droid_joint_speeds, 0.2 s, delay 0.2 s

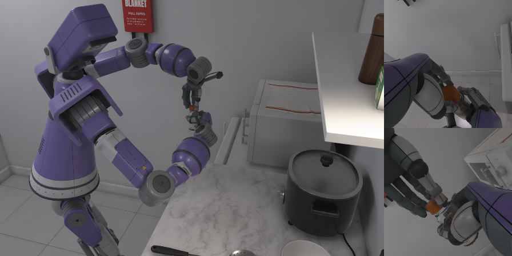R joints 36 46 -29 105 111 -41 24, 447 -65 234, -22 94 -24, 97 24 4, 18, tips 20 31 122, 22 65 123, 9 63 124, -10 44 56. L joints 119 -15 -104 57 97 -115 147, 456 -76 284, 1 -2 -100, -14 -99 2, 29, tips 13 -25 123, 23 -68 126, 3 -68 125, -12 -62 121. Torso joints 531. Camera -161 -1178 865, 42 77 -47, 88 -48 -1

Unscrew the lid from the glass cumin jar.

[0.00, 0.00, 0.00, 0.00, 0.00, 0.00, 0.00, 0.96, -0.001, -0.029, 0.030, 0.003, 0.024, 0.017, 0.004, 0.009, 0.010, 0.000, 0.000, 0.000, 0.00, 0.00, 0.00, 0.00, 0.00, 0.00, 0.00, 0.90, 0.000, 0.009, 0.014, 0.001, -0.009, 0.008, 0.000, 0.000, 0.000, 0.000, 0.000, 0.000, 0.000]
